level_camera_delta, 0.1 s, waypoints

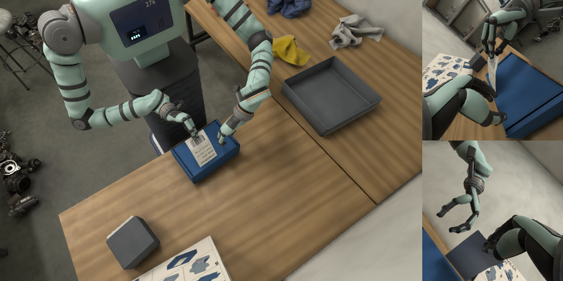R -98 706 377, 52 52 -68, 43 -85 -32, 0, tips 14 33 104, 16 41 105, 4 41 104. L 11 740 387, -3 100 2, 74 1 68, 31, tips 13 -18 105, 18 -61 105, 4 -62 105. Base. Camera 1710, -6 89 45, 100 6 0

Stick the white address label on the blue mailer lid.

R501510499502500501501t500513495i500489495m500497499 L500500500500499500500t500500500i500500499m500500500 B500500500
